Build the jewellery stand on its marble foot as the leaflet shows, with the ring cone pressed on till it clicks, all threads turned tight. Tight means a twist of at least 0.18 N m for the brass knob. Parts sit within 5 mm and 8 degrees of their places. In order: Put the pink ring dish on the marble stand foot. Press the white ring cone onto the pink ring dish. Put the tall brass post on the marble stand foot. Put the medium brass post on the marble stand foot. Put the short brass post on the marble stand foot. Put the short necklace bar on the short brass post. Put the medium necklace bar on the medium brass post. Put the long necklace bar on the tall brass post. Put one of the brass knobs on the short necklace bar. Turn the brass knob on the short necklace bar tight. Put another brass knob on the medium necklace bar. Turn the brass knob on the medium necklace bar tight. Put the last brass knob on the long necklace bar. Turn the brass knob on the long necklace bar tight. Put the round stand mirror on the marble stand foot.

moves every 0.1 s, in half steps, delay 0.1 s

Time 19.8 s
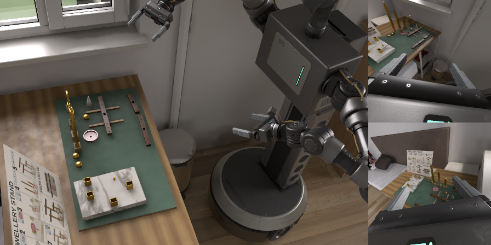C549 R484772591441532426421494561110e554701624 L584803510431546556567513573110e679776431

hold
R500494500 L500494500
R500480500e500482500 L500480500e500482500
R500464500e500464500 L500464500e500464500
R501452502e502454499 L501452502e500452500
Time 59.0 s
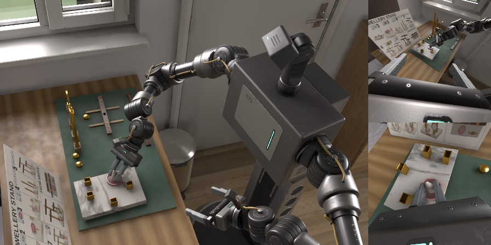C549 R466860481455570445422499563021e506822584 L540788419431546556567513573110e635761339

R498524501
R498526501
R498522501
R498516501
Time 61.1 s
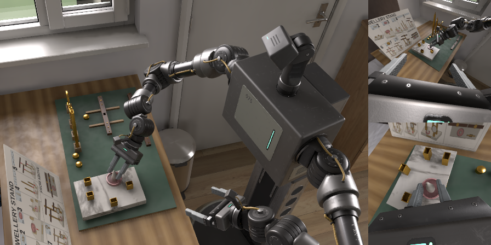C549 R467856482455570445422500563034e505821584 L540788419431546556567513573110e635761339

R494436532500510500500
R478440550502520499500
R461454568502526499500
R448466577501530497500
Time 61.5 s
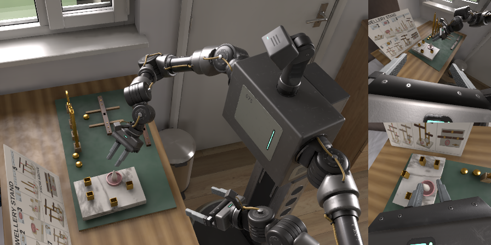C549 R465844490450570449429499570034e498811586 L540788419431546556567513573110e635761339

R441472582499532498500
R440474583500532500505
R441476582500532500500
R440476581500530500500e500450534
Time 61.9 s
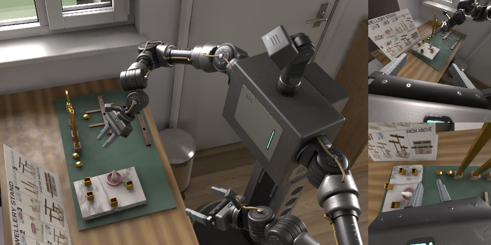C549 R453838507440571462446500584039e496802594 L540788419431546556567513573110e635761339

R440476579500530500500e500450530
R440480572500528500500e500462522
R447490550500522500500
R455498526503516501500
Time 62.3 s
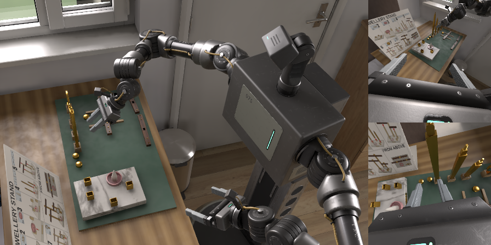C549 R440833523434571475465501594039e496792601 L540788419431546556567513573110e635760339

R470502507
R483502498500504500500
hold
hold
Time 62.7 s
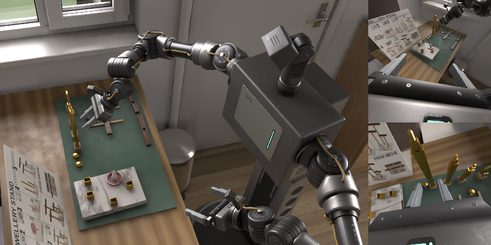C549 R434834524433571479470500595039e495792599 L540788419431546556567513573110e635761339

R500500500
hold
hold
hold
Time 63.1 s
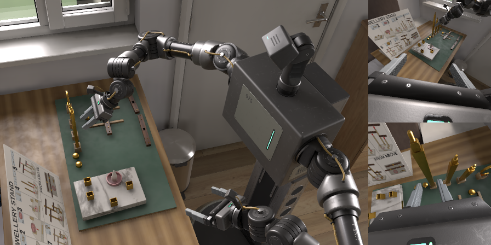C549 R434834524433571479470500595039e495793599 L540788419431546556567513573110e635761339

R487504496
R473508491
R462512488
R460512487501498502500
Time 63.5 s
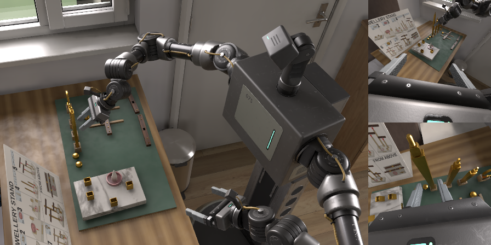C549 R430835523433571479470500595039e495794598 L540788419431546556567513573110e635761339

R463510490
R471508492
R484504495
R492502497
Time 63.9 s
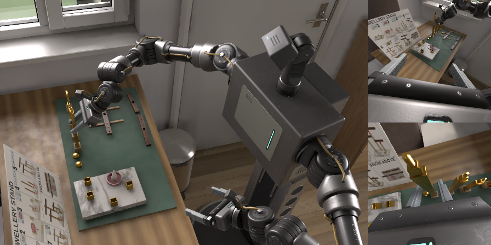C549 R423837521432571479469499595039e494796594 L540788419431546556567513573110e635760339

hold
hold
R500500500500500500461
hold
hold
